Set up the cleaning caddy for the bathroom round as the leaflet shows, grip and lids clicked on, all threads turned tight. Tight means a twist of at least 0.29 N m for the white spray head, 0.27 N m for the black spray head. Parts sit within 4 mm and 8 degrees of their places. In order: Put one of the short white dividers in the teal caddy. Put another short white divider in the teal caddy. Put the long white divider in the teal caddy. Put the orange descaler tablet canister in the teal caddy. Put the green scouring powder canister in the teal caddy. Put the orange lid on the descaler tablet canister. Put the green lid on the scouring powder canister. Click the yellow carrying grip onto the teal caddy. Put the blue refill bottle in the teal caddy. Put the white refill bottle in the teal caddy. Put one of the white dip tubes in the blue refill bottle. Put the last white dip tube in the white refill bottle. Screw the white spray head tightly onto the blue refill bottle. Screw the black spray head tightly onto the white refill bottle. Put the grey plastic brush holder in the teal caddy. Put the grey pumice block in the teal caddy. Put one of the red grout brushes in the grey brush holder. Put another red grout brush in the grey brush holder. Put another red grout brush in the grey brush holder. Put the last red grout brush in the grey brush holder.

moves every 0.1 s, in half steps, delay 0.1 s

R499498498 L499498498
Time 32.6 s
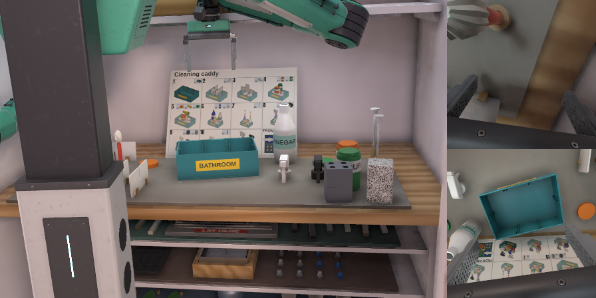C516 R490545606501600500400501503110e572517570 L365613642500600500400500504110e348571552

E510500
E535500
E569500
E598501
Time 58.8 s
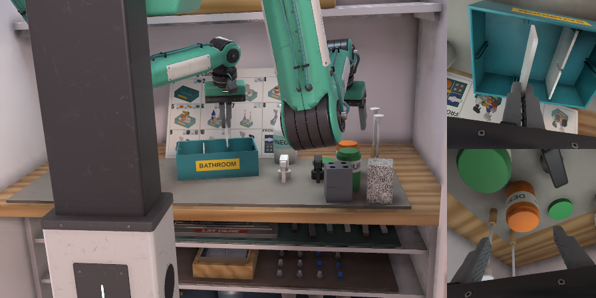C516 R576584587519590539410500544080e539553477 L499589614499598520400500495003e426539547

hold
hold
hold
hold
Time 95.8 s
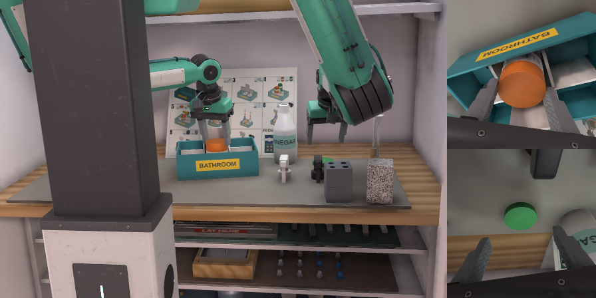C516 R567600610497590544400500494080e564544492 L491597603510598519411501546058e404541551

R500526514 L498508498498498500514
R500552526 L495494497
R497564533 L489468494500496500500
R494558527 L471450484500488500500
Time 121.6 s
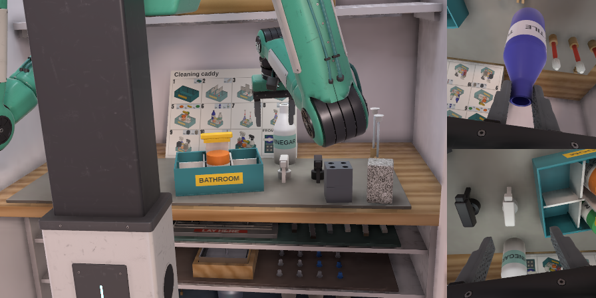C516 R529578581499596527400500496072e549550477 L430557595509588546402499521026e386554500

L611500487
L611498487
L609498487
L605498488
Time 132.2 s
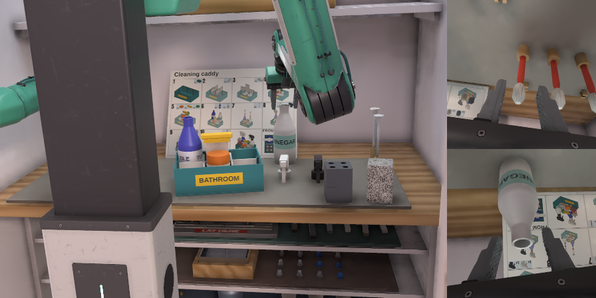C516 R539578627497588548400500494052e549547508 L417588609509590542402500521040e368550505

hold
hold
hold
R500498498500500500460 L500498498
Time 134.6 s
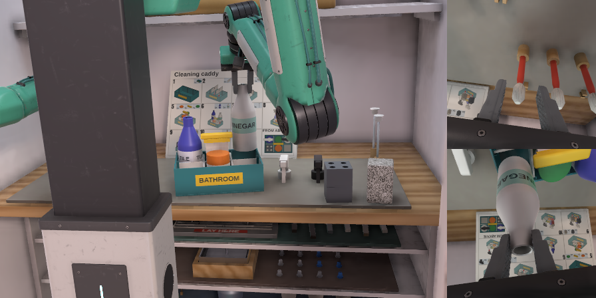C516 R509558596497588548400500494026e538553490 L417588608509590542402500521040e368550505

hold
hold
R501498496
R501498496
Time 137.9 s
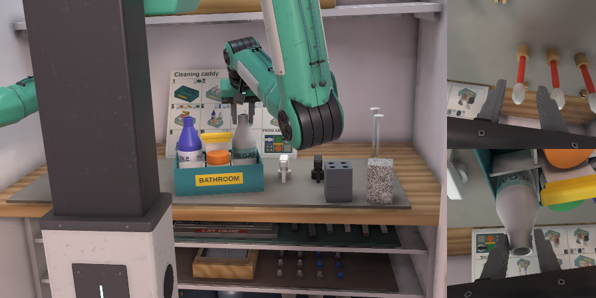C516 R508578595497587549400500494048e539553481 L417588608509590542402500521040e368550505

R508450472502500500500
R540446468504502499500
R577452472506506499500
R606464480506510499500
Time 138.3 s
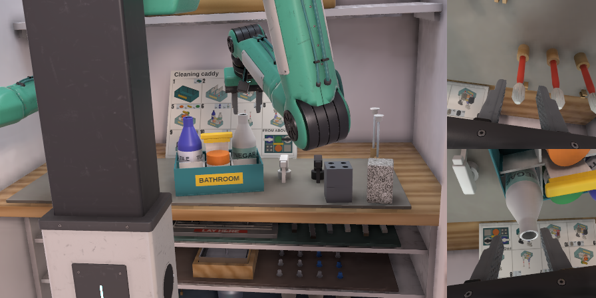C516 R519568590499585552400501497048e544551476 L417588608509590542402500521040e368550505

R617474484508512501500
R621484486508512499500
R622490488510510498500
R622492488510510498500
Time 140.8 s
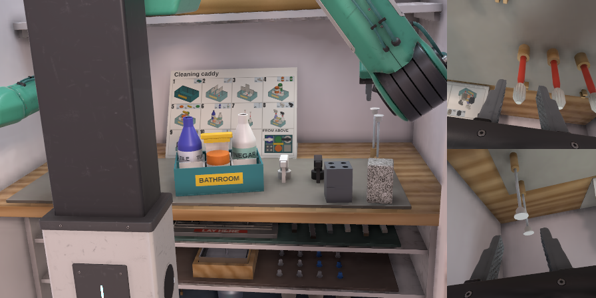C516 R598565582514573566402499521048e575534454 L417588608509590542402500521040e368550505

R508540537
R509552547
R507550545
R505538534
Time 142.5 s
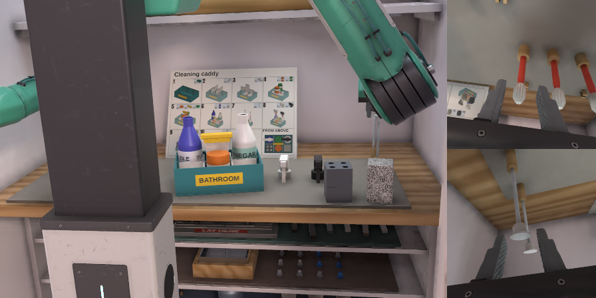C516 R600579595514574566402499521038e573538466 L417588608509590542402500521040e368550505

R498498498500500500497
R498496498500500500497
R500496498500500500497
R500498498500500500497
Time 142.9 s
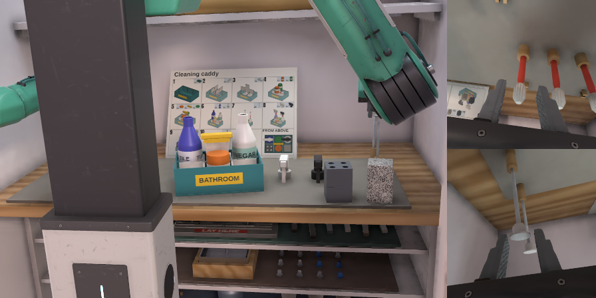C516 R600578595514574566402499521032e573538466 L417588608509590542402500521040e368550505

R500498498500500500497
R498498498502500500497
R498498498502500500497
R498498498500500500497
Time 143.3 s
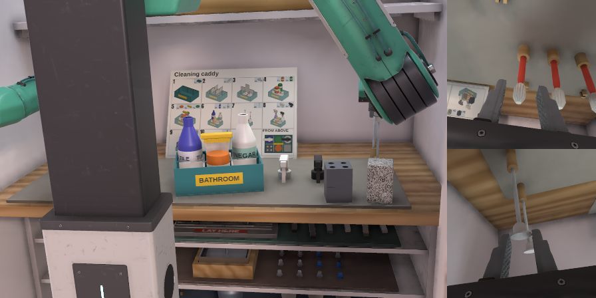C516 R600579595513573567402499521026e573538466 L418588608509590542402500521040e368550505

R498496498500500500497
hold
R498494498500500500497
R500468498
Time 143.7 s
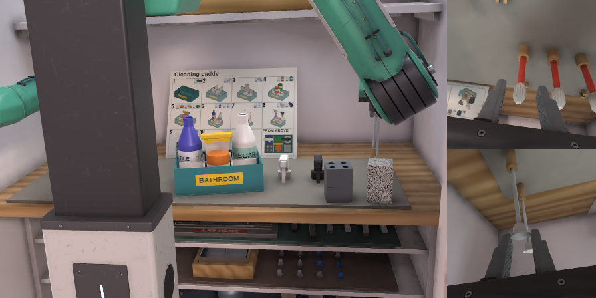C516 R600578595513573567402499521024e573538466 L417588608509590542402500521040e368550505

R500438498500500498497
R500410498
R496398499500500500500
R484394498
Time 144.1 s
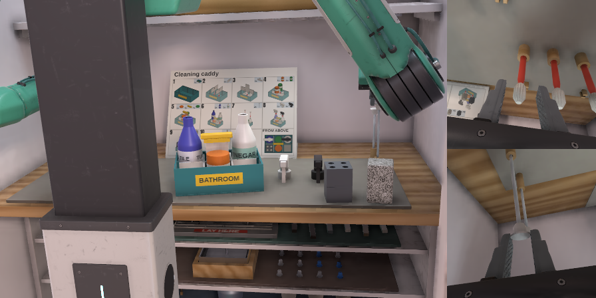C516 R600562595514573566402500521024e578535466 L417588608509590542402500521040e368550505

R465400499
R441416499
R419428498
R409432498
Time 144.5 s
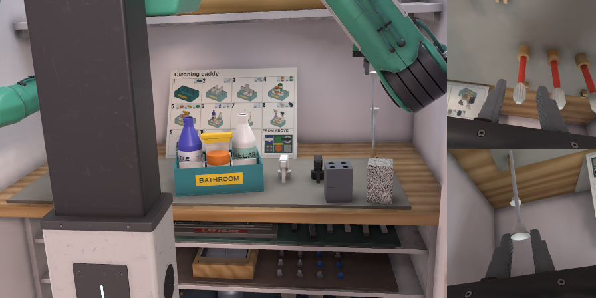C516 R592546595513574566402499521024e580534469 L418588608509590542402500521040e368550505

R409434500e484518539
R405440500
R401450499
R396464498
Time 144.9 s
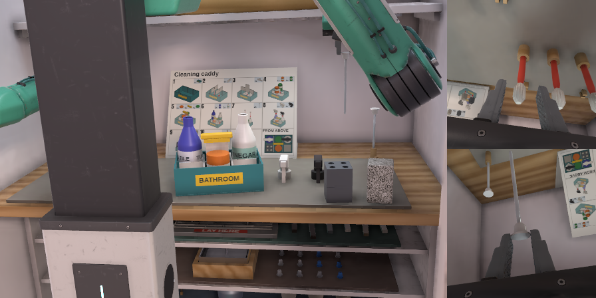C516 R573533595514574566402500520024e576538478 L417588608509590542402500521040e368550505

R392476498
R389488499
R389494499
R391498498
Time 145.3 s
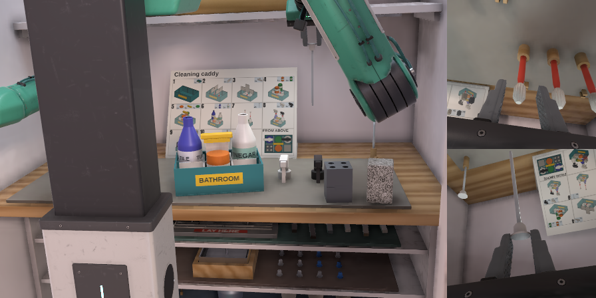C516 R547529594514574566402500520024e567543487 L417588608509590542402500521040e368550505

R391498498
R390498497
R388498497
R389498499
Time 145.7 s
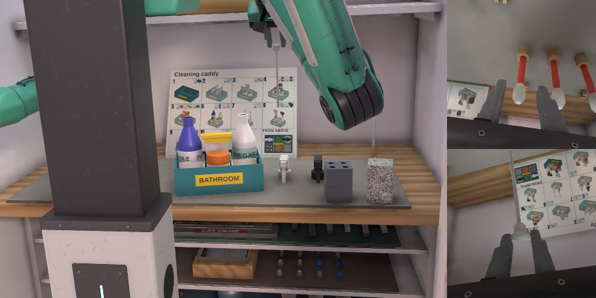C516 R527529594513574566402500520024e554548496 L417588608509590542402500521040e368550505

R391500498
R391498498
R390500497
R390498497
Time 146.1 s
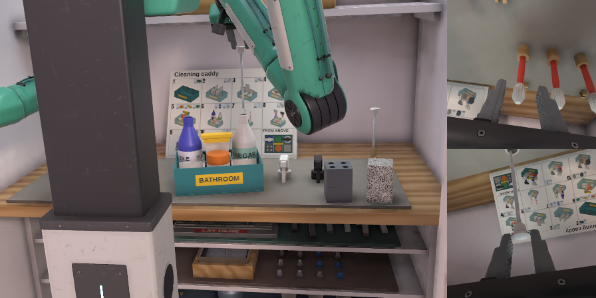C516 R504528594514574566402500520024e538551503 L417588608509590542402500521040e368550505

R392498498
R396500498e432498531
R405500498
R425504497
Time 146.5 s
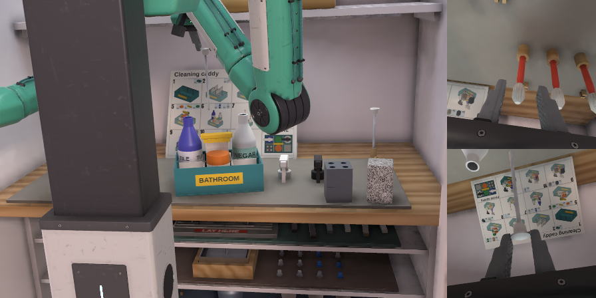C516 R481528594514573567402501519024e523551509 L417588608509590542402500521040e368550505

R447508496
R473506496
R491502497
hold
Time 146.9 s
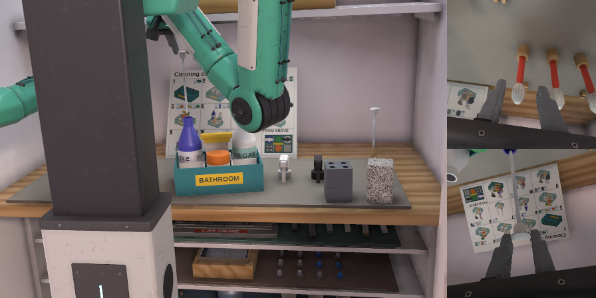C516 R471530593514573567402501519024e517551510 L417588608509590542402500521040e368550505

hold
hold
hold
R504498497
R508498497
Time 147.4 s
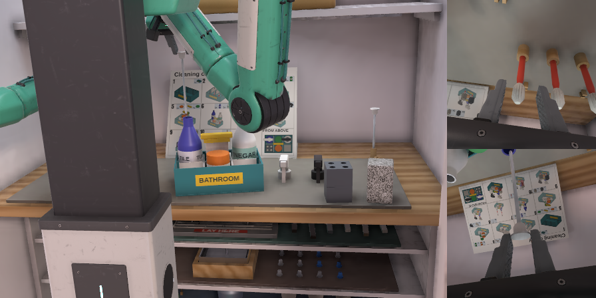C516 R471530594513574566402501519024e517551510 L417588608509590542402500521040e368550505

hold
hold
hold
R499530496
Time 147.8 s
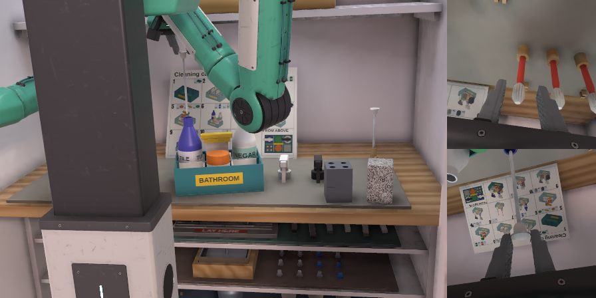C516 R472530594513574566402500519024e518551509 L417588608509590542402500521040e368550505

R500562498
R502590498e535510454
R502598498e537508454
R501602496e534508454
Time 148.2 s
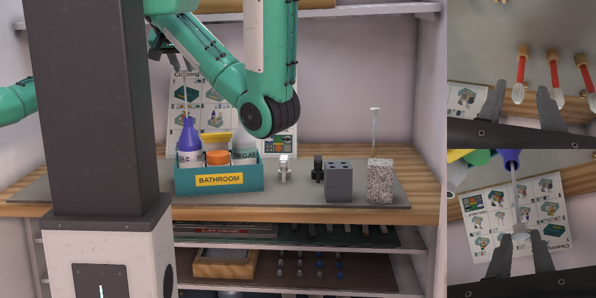C516 R472550594514574566402501519024e524553501 L417588608509590542402500521040e368550505

R501598496e526506460
R501580496e520504473
R500560498e513502482
R502534498
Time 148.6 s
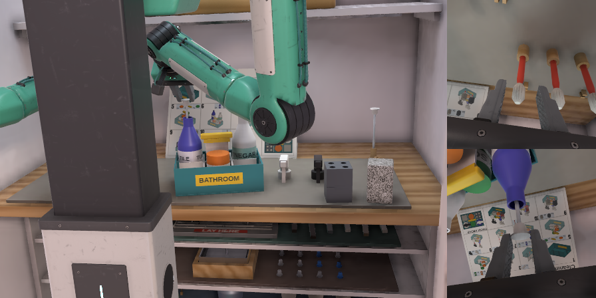C516 R472565594513574566402500519024e528554494 L417588608509590542402500521040e368550505

hold
hold
hold
hold
hold
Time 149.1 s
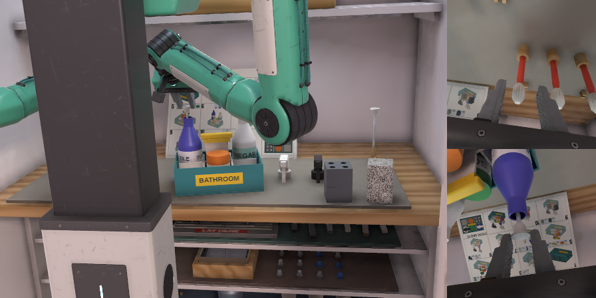C516 R472566594513574566402500519024e528554494 L417588608509590542402500521040e368550505

R500496498
hold
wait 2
R502514502
R505528503
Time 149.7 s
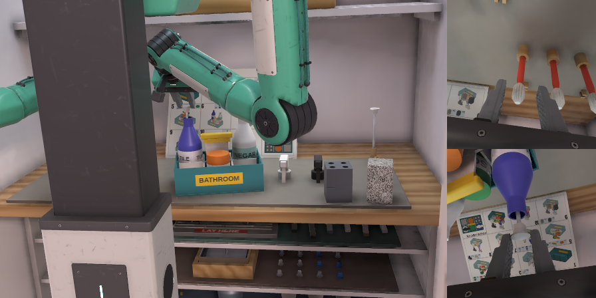C516 R472566594513574566402500519024e528554494 L417588608509590542402500521040e368550505

R506532501
R504524499
R502512498
hold
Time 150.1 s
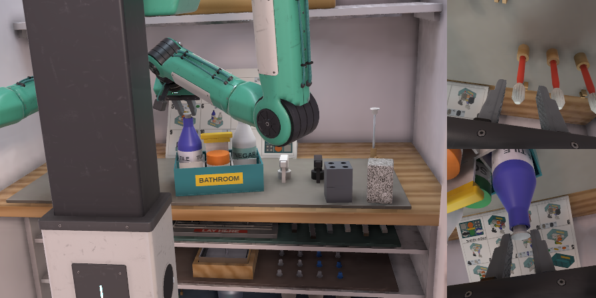C516 R472572595513574566402500519024e529554492 L417588608509590542402500521040e368550505

hold
R502498498500500500524
R501494494
R505476481
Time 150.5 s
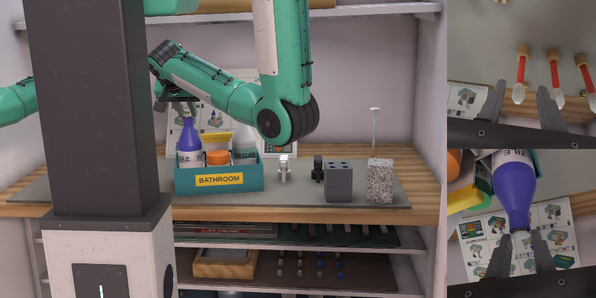C516 R472571594513574566402500519047e529554492 L417588608509590542402500521040e368550505

R517460467500502500500
R557466477500504500500e540496486
R601484499500506500500e569492487
R627494513500508500500e585486487
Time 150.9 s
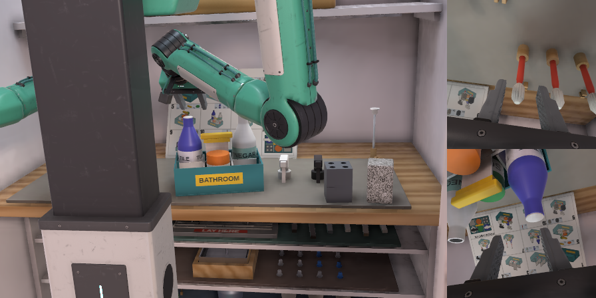C516 R486566591515574566403500522048e537553489 L417588608509590542402501521040e368550505

R634498514500508500500e585482485
R632496514500508500500e584478483
R629496513500508500500e582476483
R629496513500508500500e580472484
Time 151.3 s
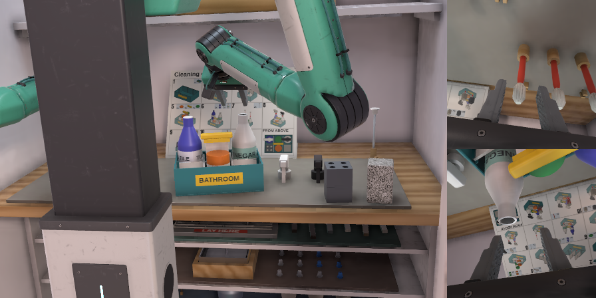C516 R511566595518574565404500527048e555549486 L417588608509590542402500521040e368550505

R631496512500508500500e578468484
R632496514500508500500e577464484
R632496514500508498500e573462485
R629496513502508498500e569460485
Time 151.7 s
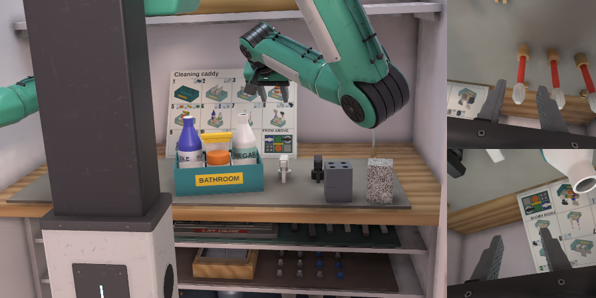C516 R542565599522574563406500534048e571541482 L417588608509590542402500521040e368550505

R629496513502508500500
R629496513500508500500
R630496515500508500500
R630496515500508500500
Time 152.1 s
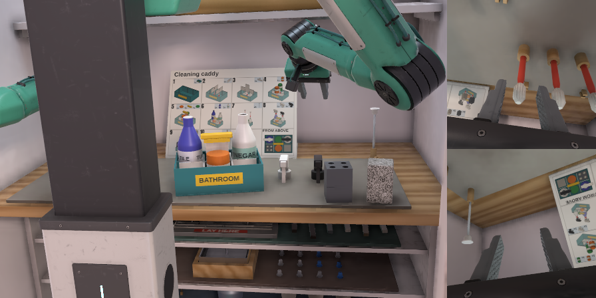C516 R566565602525574562408499538048e583533479 L417588608509590542402500521040e368550505

R625496513500508500500e550458496
R615496511500508498500e542460500
R604496508502506498500e535466503
R580496506502506500500
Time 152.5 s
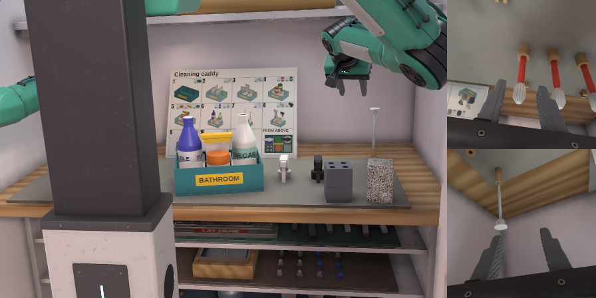C516 R591565605529574561410499543048e592525479 L418588608509590542402500521040e368550505

R559494505
R531494503
hold
hold
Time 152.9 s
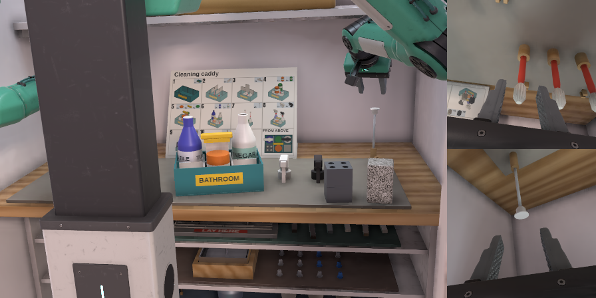C516 R599564606529574561411499545048e595522479 L418588608509590542402500521040e368550505

hold
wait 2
R495500497
R493500497
hold
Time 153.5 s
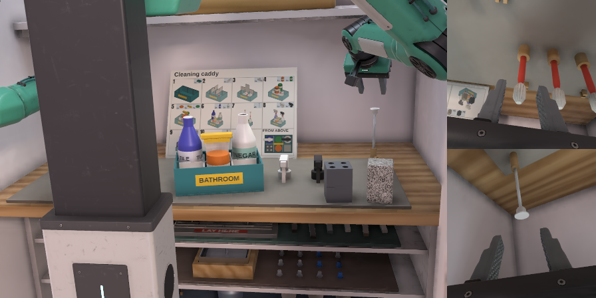C516 R599565606530574561411499545048e595523479 L418588608509590542402500521040e368550505

hold
hold
R507518517
R518540536
R521552543
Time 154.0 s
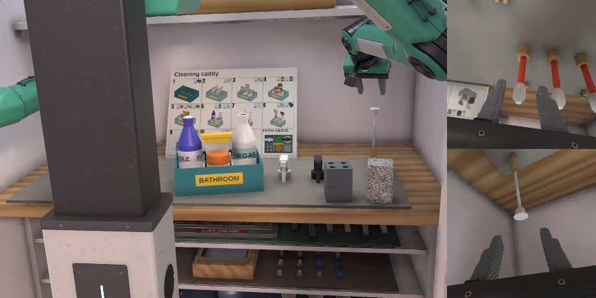C516 R600567608530574561411499545048e593525482 L417588608509590542402500521040e368550505

R520548541
R513538532
R509526521
R503514508
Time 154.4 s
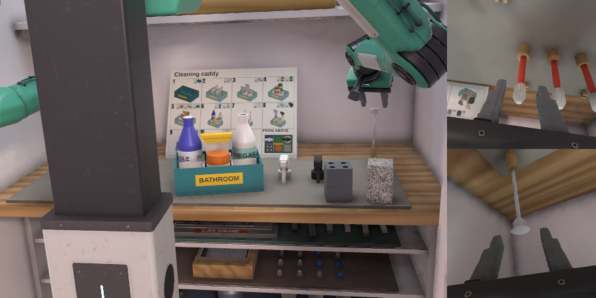C516 R604578617530574561411499545048e589528489 L418588609509590542402500521040e368550505

hold
hold
R498496498500500500497
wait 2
R500498498
hold
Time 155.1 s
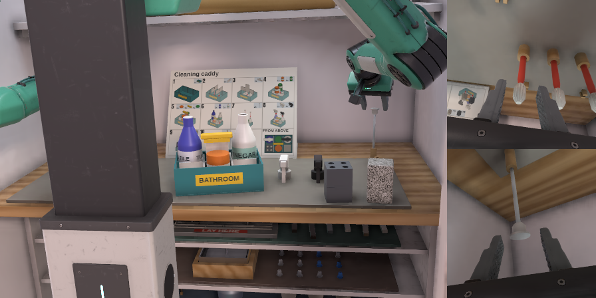C516 R604578617530574561411499545048e589528490 L417588608509590542402500521040e368550505

hold
R498496498500500498497
hold
R498498498500500500497
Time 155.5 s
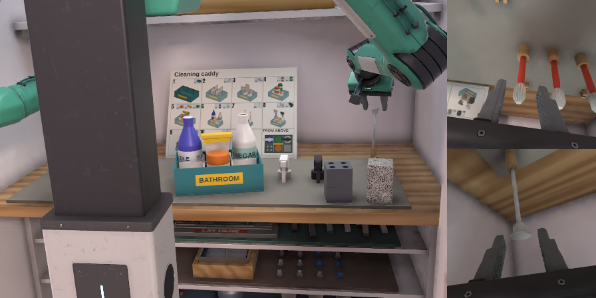C516 R604578617530574560411500545042e589528490 L418588608509590542402500521040e368550505

R498498498
R498498498500500500497
hold
R498498498500500500497
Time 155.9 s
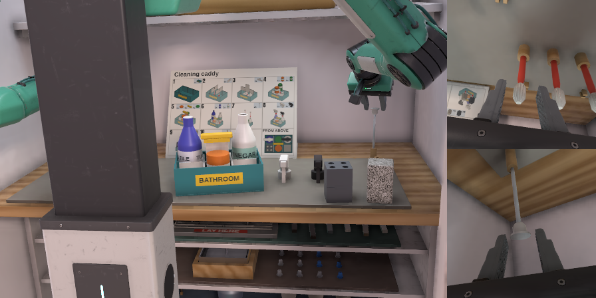C516 R604578617530574560411499545036e589528490 L418588608509590542402500521040e368550505

hold
R498496498500500500497
hold
R500496498500500500497
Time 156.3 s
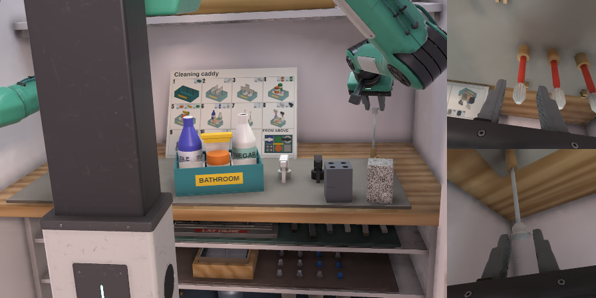C516 R604578617530574560411499545030e589528490 L418588608509590542402500521040e368550505

hold
R498498498500500500497
hold
R498498498500500500497
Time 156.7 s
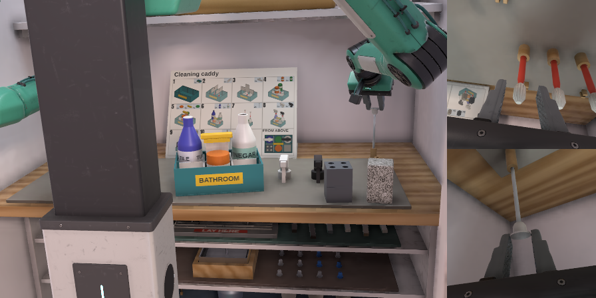C516 R604578617530574560411499545025e589528490 L418588608509590542402500521040e368550505

hold
R498494498500500500497
R498470498
R498438498
R500410498
